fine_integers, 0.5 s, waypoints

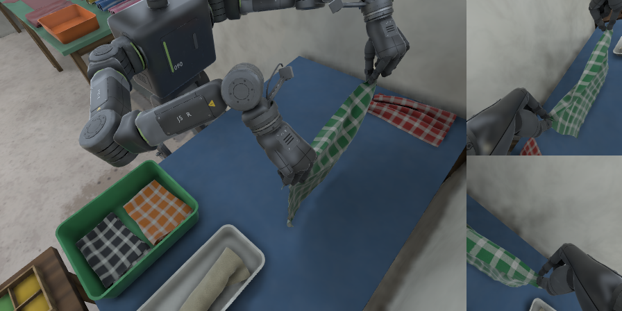R 633 -182 273, 1 -1 -100, 100 0 1, 0, tips 15 37 125, 17 52 126, 6 44 64, -10 42 57, -22 41 52. L 634 167 300, 0 0 -100, -88 47 0, 0, tips 16 -40 125, 17 -51 126, 6 -45 64, -10 -42 57, -21 -42 52. Base. Camera 778 -454 740, -48 39 -79, 74 66 -12
63347,-18157,27272,22159,22147,-18,0,1513,3730,12490,1690,5194,12569,615,4450,6442,-1001,4201,5726,-2179,4122,5235,63411,16738,30018,16226,-26883,19,0,1559,-3979,12507,1747,-5085,12553,613,-4464,6435,-972,-4195,5745,-2140,-4154,5233,0,0,0

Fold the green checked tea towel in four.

63317,-18130,27270,22308,22088,16,0,1549,4601,12252,1839,4236,12247,616,4451,6432,-1012,4218,5698,-2137,4101,5258,63406,16785,29994,16231,-26881,20,0,1586,-4916,12143,1843,-4296,12286,614,-4466,6425,-979,-4211,5716,-2104,-4151,5236,0,-11,2
